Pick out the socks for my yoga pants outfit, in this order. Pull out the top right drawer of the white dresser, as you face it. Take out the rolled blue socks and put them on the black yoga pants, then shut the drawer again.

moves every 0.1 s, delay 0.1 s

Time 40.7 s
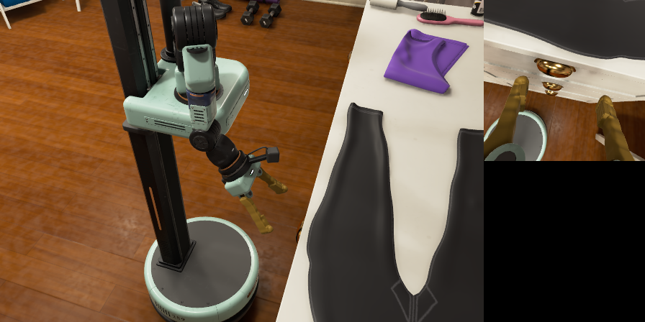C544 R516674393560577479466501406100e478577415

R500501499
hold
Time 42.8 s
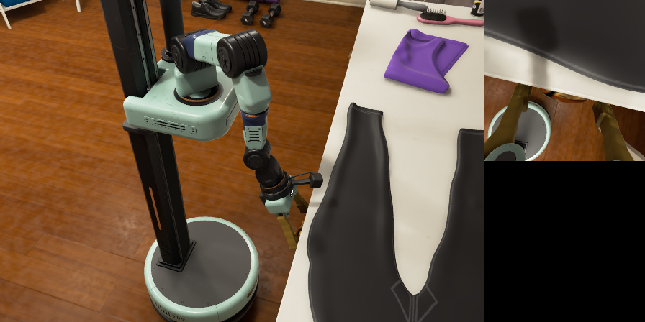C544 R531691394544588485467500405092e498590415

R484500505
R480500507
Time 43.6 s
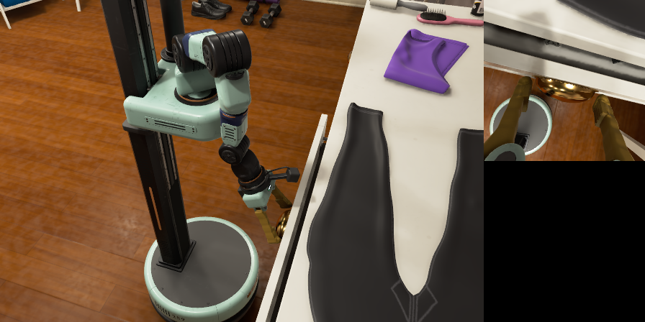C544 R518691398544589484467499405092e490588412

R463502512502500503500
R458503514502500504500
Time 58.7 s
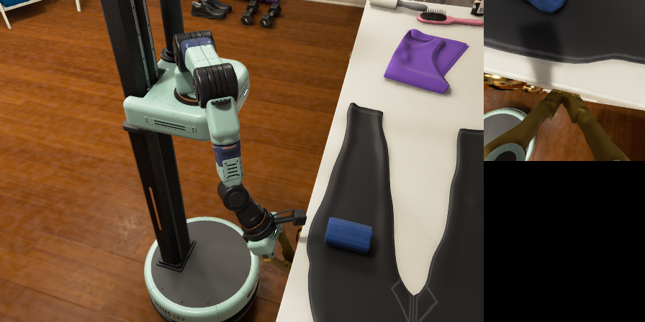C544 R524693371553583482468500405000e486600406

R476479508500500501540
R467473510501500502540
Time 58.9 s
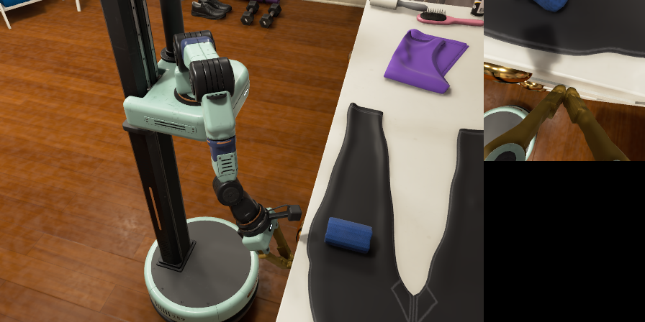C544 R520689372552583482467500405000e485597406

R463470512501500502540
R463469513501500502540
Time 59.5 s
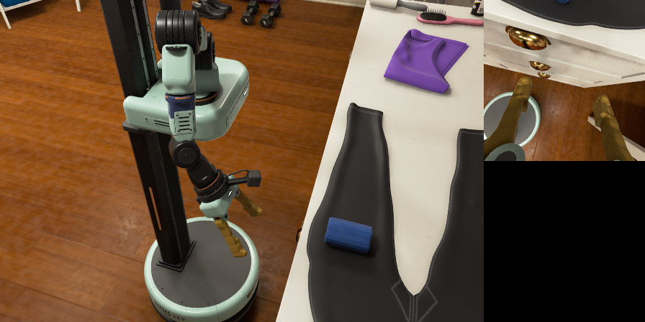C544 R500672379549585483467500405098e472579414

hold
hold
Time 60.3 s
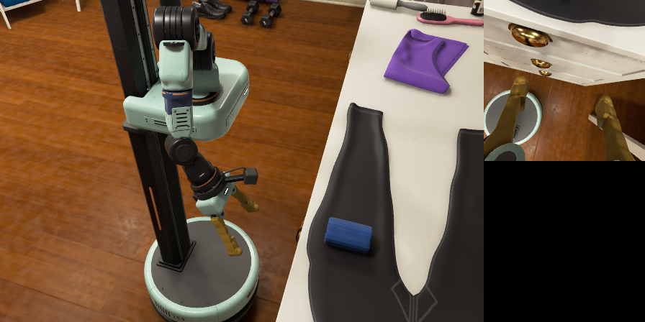C544 R499672379549586484468500405100e471578415

hold
hold
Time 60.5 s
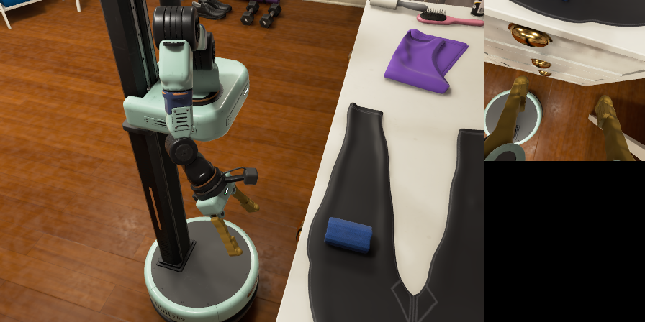C544 R499672379549586484468500405100e471578415

hold
hold
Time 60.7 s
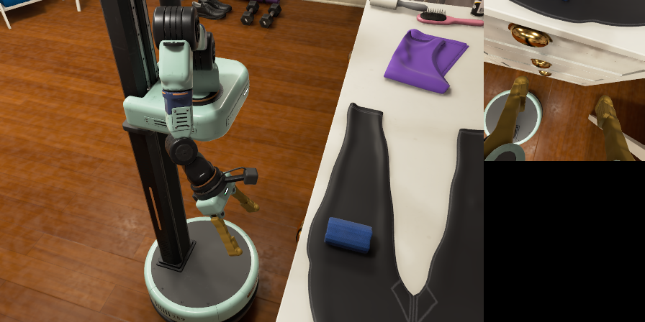C544 R499672379549586484468500405100e471578415

done
